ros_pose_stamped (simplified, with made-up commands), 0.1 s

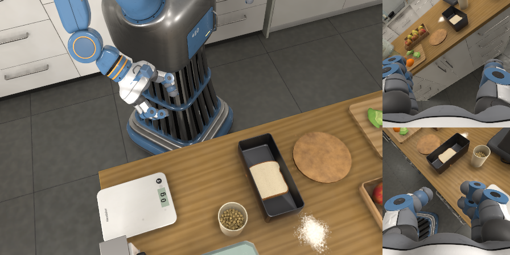R 354 -454 250, 74 16 -65, 7 -99 -15, 40, tips 0 -33 116, 15 30 118, -15 30 118. L 413 43 255, 52 -72 -45, -85 -37 -38, 115, tips 0 72 116, 15 -71 117, -15 -71 117. Camera 696 -803 900, -32 42 -85, 85 53 -6
right_pose: {position: {x: 0.3536, y: -0.4543, z: 0.2505}, orientation: {x: -0.909, y: -0.002, z: -0.409, w: 0.085}}
right_gripper: {position: 0.0402}
right_thumb: {thumb_x: 0.0000, thumb_y: -0.0326, thumb_z: 0.1162}
right_index: {index_x: 0.0153, index_y: 0.0302, index_z: 0.1176}
right_middle: {middle_x: -0.0153, middle_y: 0.0302, middle_z: 0.1176}
left_pose: {position: {x: 0.4128, y: 0.0433, z: 0.2549}, orientation: {x: 0.657, y: -0.544, z: 0.506, w: 0.129}}
left_gripper: {position: 0.1146}
left_thumb: {thumb_x: 0.0000, thumb_y: 0.0720, thumb_z: 0.1156}
left_index: {index_x: 0.0152, index_y: -0.0707, index_z: 0.1173}
left_middle: {middle_x: -0.0152, middle_y: -0.0707, middle_z: 0.1173}

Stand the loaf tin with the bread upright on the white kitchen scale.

right_pose: {position: {x: 0.3898, y: -0.4490, z: 0.2312}, orientation: {x: -0.921, y: 0.070, z: -0.380, w: 0.059}}
right_gripper: {position: 0.0283}
right_thumb: {thumb_x: 0.0000, thumb_y: -0.0276, thumb_z: 0.1162}
right_index: {index_x: 0.0153, index_y: 0.0262, index_z: 0.1176}
right_middle: {middle_x: -0.0153, middle_y: 0.0262, middle_z: 0.1176}
left_pose: {position: {x: 0.4127, y: 0.0431, z: 0.2551}, orientation: {x: 0.657, y: -0.544, z: 0.506, w: 0.129}}
